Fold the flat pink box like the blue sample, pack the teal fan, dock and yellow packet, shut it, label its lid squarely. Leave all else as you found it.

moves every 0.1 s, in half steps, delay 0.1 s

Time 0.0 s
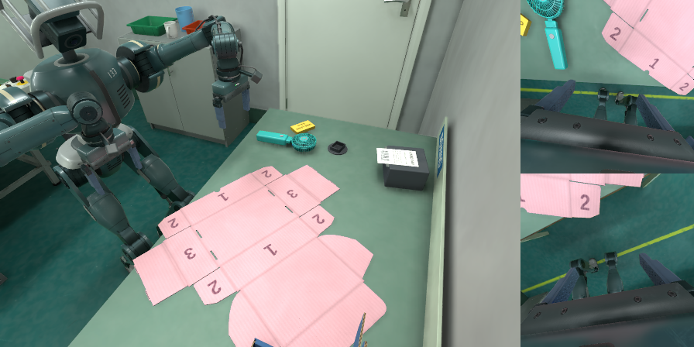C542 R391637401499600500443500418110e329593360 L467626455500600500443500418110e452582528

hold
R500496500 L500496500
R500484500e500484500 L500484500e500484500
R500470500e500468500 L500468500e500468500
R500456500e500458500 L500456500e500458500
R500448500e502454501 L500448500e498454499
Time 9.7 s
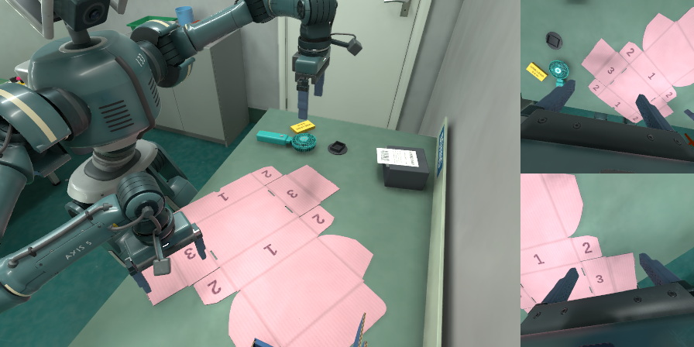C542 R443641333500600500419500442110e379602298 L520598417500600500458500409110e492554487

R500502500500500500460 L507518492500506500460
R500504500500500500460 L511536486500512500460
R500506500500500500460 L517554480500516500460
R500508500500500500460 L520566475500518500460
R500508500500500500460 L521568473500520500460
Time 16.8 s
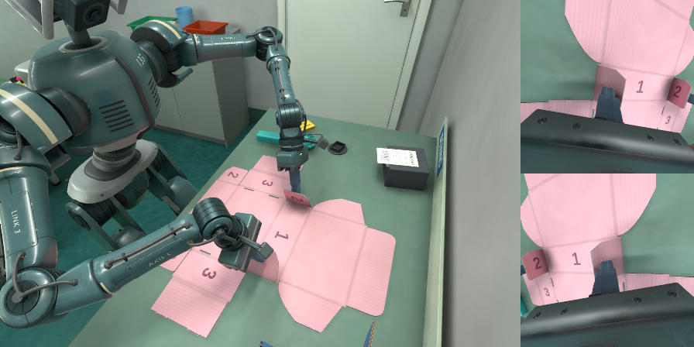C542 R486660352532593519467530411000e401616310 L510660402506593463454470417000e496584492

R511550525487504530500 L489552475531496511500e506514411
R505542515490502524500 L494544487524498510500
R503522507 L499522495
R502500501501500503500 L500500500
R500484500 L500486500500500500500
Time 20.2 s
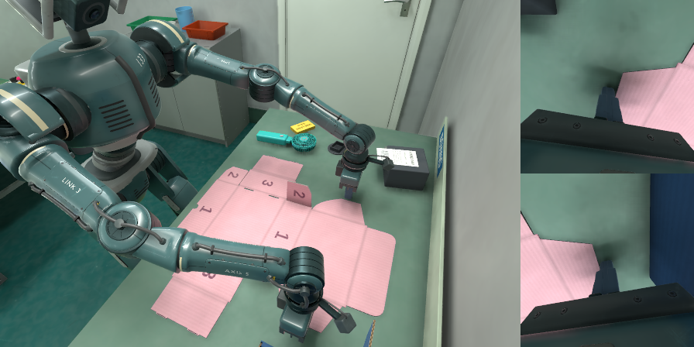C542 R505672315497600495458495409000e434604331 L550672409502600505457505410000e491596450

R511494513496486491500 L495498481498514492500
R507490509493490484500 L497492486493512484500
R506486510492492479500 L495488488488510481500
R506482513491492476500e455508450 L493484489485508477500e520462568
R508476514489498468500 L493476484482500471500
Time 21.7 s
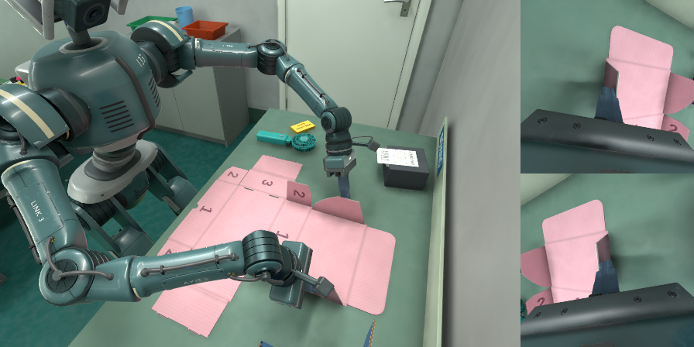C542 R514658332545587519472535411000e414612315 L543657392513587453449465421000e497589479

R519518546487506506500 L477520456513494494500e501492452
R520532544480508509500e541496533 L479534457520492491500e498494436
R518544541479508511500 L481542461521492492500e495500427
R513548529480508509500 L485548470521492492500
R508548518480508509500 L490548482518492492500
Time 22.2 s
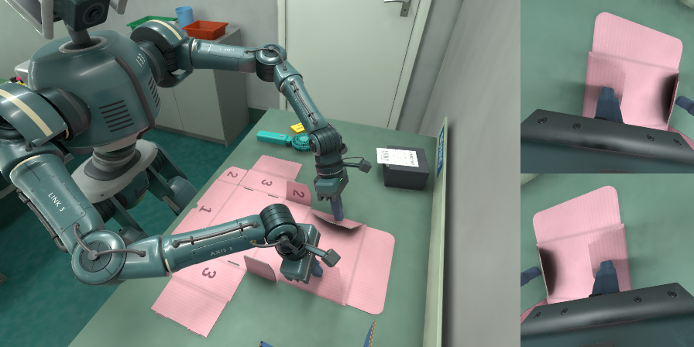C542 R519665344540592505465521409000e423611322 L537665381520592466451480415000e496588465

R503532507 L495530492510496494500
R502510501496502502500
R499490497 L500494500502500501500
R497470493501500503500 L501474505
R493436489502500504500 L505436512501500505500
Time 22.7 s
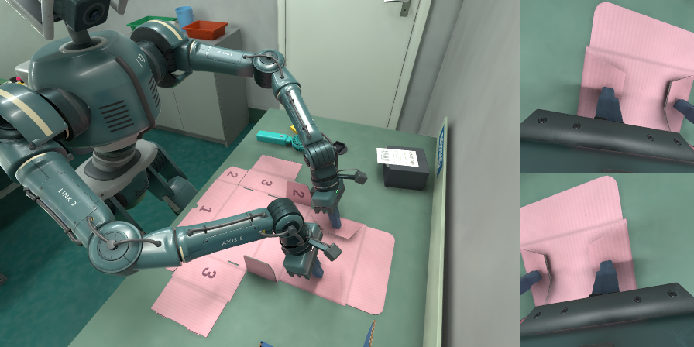C542 R519667344536593498461512409000e427611327 L536667379524593474453487413000e495588459

R484412484503500507500 L505412524503500507500e510448527
R464418471503500511500 L498418546507500509500
R439438462501500514500 L489440573510498511500
R413468455501502517500 L478468596513498513500
R392490455499502521500e435492441 L466490612515498514500
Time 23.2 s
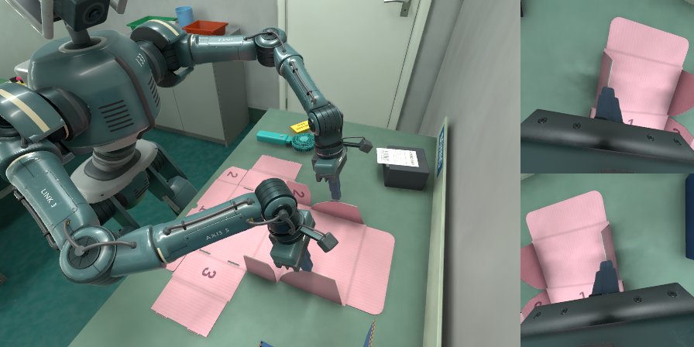C542 R509650338527596499460510409000e424605319 L535650392518596479455489411000e497578468

R376510466498502522500e425498442 L445508616517498515500e496480589
R367520481501502522500 L425518614517498515500e489482589
R361530499501502522500 L411526607515498514500e486492582
R356534512501500522500 L398532602515500514500e482500582
R356536524501500517500 L388536594513500513500e479502574
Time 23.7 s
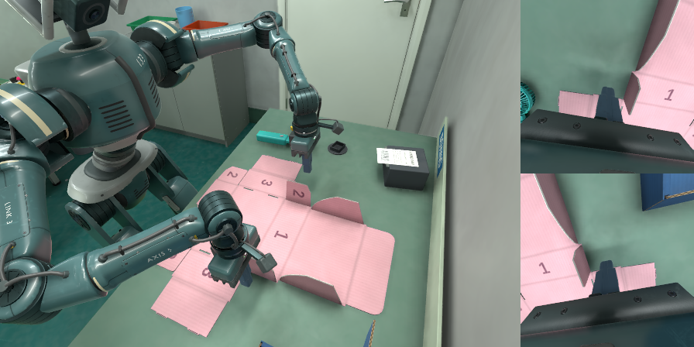C542 R474653333509600499457503410000e403605305 L517653422506600493457497410000e496573492

R358534532502500513500 L385534588511500509500e476504572
R362532541501500510500 L381530578506500506500e473506570
R365532550 L377528571
R373530553 L379526563
R383526549 L387524556
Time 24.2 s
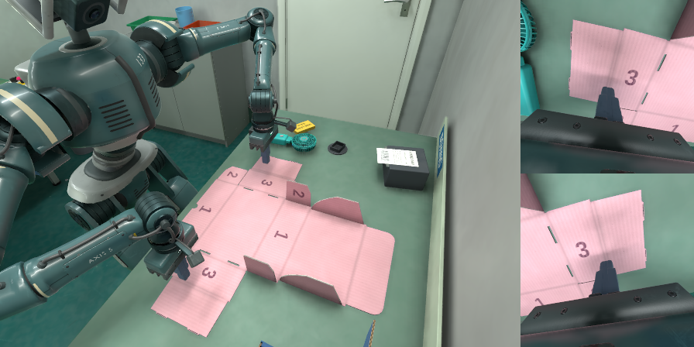C542 R437662343501600499458500409000e379606299 L486661444501600499457500410000e489575511

R413518537 L417518542e478528538
R446512524 L449512528e484522523
R477506512 L477506512e495510509
Le496504502
hold
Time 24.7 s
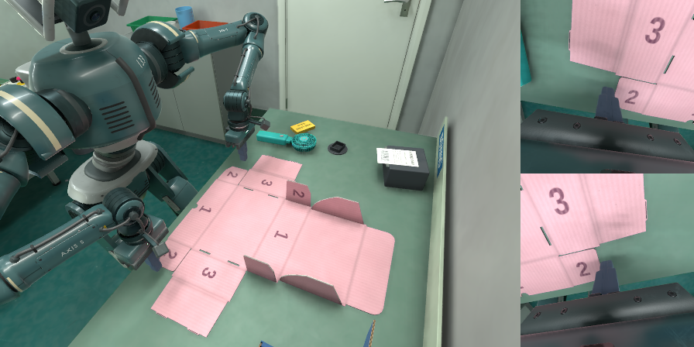C542 R421665351500600499457500410000e367605298 L470664452500600499457500410000e483581520

R500500500
R500502500 L500502500502500501500
R496516502499500502500 L496516500503500499500
R495530504495500504500 L490530501505500499500
R494536506493500503500 L487536499507498497500
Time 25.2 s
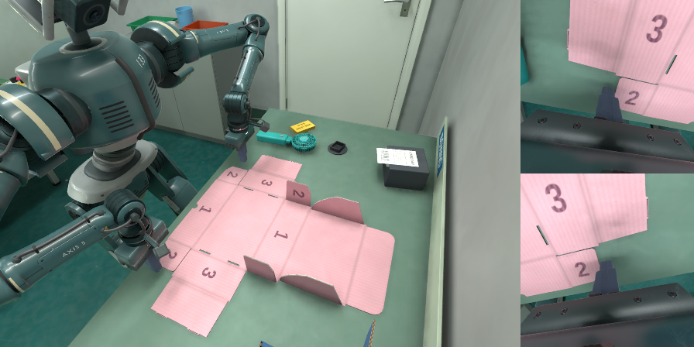C542 R420667351499600499457499410000e368606298 L469667452500600501457501410000e484581519

R495536509495502501500 L488534497507498497500
R501522514496508500500 L488522488504492498500
R507504520498514503500 L488506481502486501500
R507494520508516518500 L491492483509484517500
R505482515517514534500 L494480490515486534500
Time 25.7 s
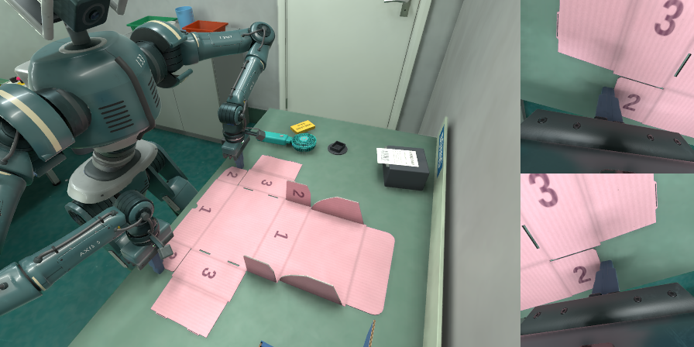C542 R420672353495600494451492413000e372612301 L466672450501600507464507407000e489586511

R507472516523504539500e545498503 L493470484514496543500
R508464518528492535500 L491464480509508543500
R512460526533484515500 L489460472491516534500
R517460538538482495500 L484458465470516527500
R517460545541496482500 L480460460460502520500
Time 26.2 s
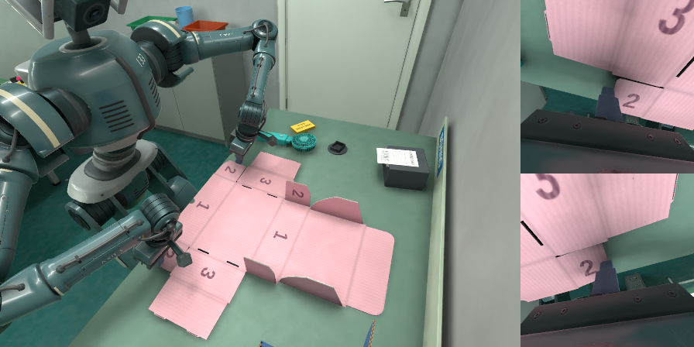C542 R421664356469594513457499410000e380611301 L465664447470594515458501409000e491583507

R514464539539512481500 L480466463461488519500
R516472544537520485500 L477472456464480518500
R520480549531520486500 L476480453470480515500
R524490547521514489500 L479492453477486507500
R524502542509506489500 L483502455485494498500e510504483
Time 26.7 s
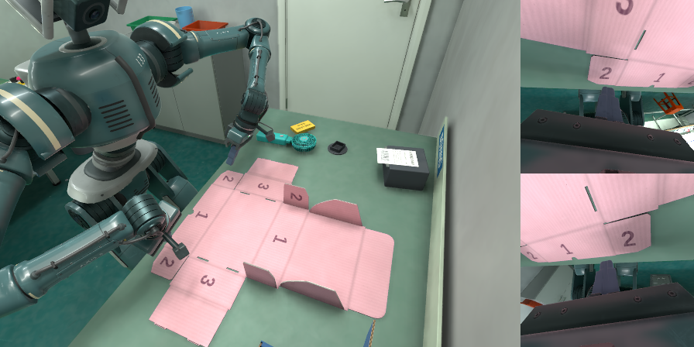C542 R426657368486589545450533420000e373609300 L459656436457588482470467410000e485584517

R525516540491500488500 L485514454497500486500e528500454
R524526542478496487500 L484526453505504475500e540498424
R523536544470494487500 L482536457511506469500e542508406
R519544542469496489500 L481544461512504468500e537516403
R513548529469498489500 L487548471511502469500e524524405
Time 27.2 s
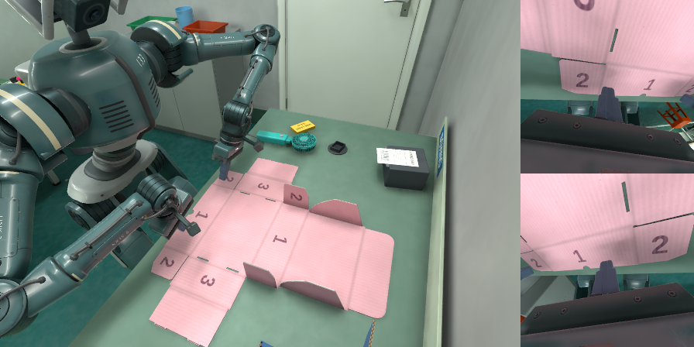C542 R432663380496595531455526414000e384618305 L454663424473595484463475411000e493585502

R509546517471498490500 L493546480510502471500e516524419
R505530508481498493500 L497530489504502481500e507516453
R501508503 L500508496
R500482500498500499500 L502482501499500497500
R500458500498500496500 L503458499502498497540
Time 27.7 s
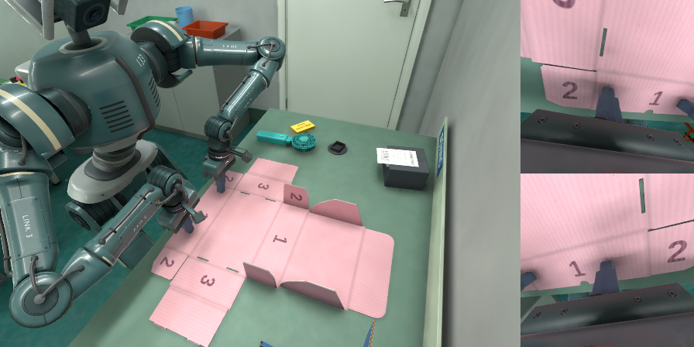C542 R434671383501599514457513411000e394625312 L452670421489599489458486410000e496589485

R501432503494494494500 L508434495503498495540
R500420507491486495500 L517422487503496495540
R502438520489466496500e573460511 L540442468507488504540
R505468531489446498500e580454517 L563476449511478513540
R508488537488432500500e578458525 L578500435513474517538
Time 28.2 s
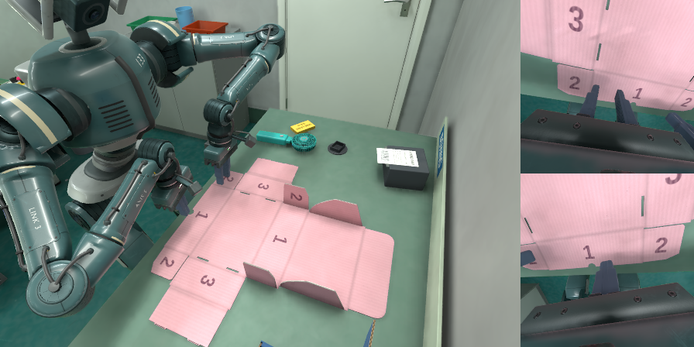C542 R434655386504600507475508404000e405619313 L459655416491599493464490407034e497580484

R505498543490428501500e576458533 L580510431513474517500
R503504546492428502500e567468540 L573514436512474519500
R503508550493430503500 L563516444510474518500
R501514557496432502500 L552518456508478514500
R500520563499436502500 L537520466506480513500
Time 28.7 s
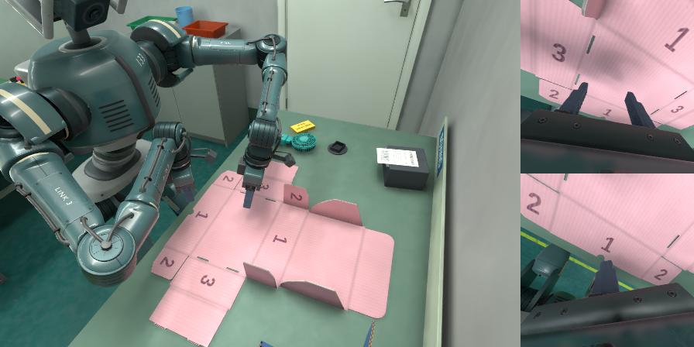C542 R436655398500600501539501408000e424610323 L478658399475597501489498401068e497583472

R499526569501438503500 L523524477503482511500
R496530574502440504500 L514526485501484510500
R494532573504444505500 L506524490499486509500
R493530566503448502500 L505522491500488507500
R494522550503460502500 L504518493500490504500
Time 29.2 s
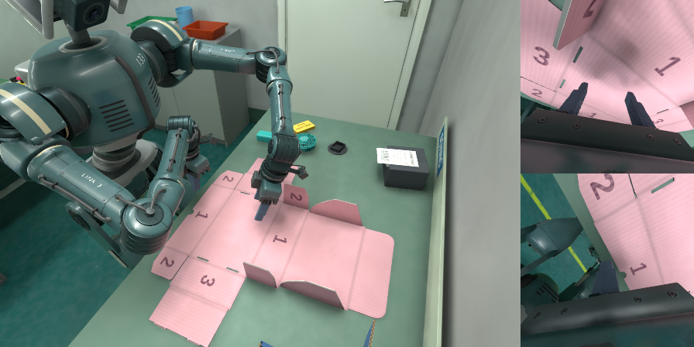C542 R435663417496600501582504443000e435612340 L482664393465594498504500400068e496590466

R497512533502476501500 L503510495500494504500
R498506515502490501500 L501504498
hold
hold
hold
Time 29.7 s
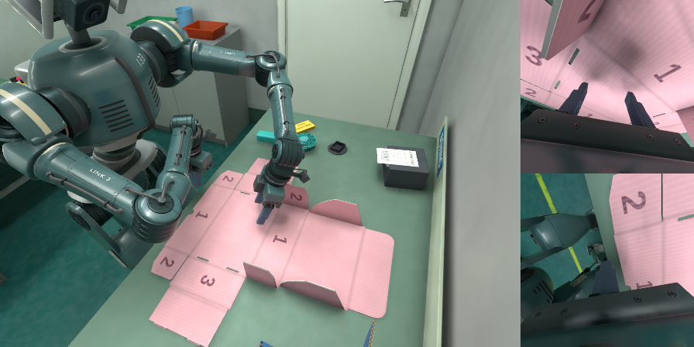C542 R434665423495600502590505457000e438613347 L483666393462593497508500400068e496592466

R497498482500510500500 L495500513499502497460
R493498456498524499500 L489500531497506493460e506484529
R487500420498542499500 L482500554495512488460
R482500394498560499500 L475498574496518484460
R478500376497570498500 L470498587497522482460
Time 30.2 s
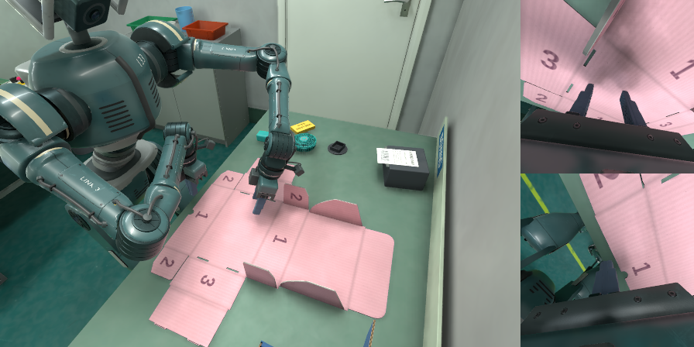C542 R432665411496600502578504438000e433614338 L480666401468595497501497400044e497590472

R477500370497572498500 L468498593497522482461
R476500367496574500500e385476388 L468498593497522482500
R475500369496574500500e373464397 L467496590497522482500
R476500367497574498500e358456411 L466496592499524483500
R477502370498572499500e351450430 L467498590500524484500
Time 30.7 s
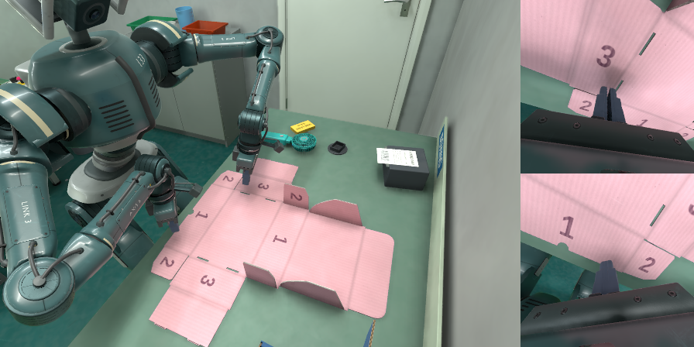C542 R425665376498600501521501402000e404609307 L472665426485599498480495402000e495584494

R477502370498572499500 L467498590501522482500
R478500380498566499500 L472498583500520484500
R482498408497550498500 L478498561503516488500
R489500440498532499500 L485498540502510492500
R497502470500516500500 L493500519502506497500
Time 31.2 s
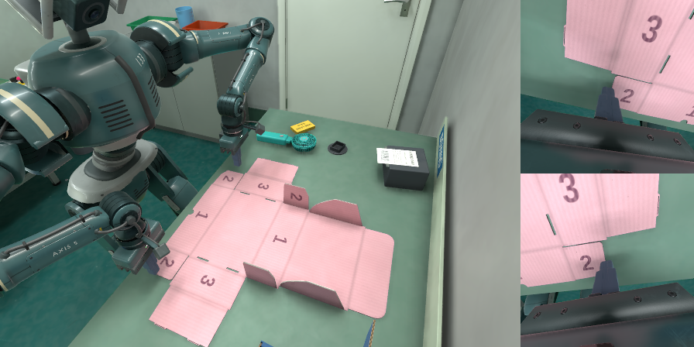C542 R420665346500600500463500407000e366595296 L464664447500600500462500408000e488582514

hold
hold
hold
R501516503497498501500 L500518500503500499500
R501534505493498503500 L499536497505500499500
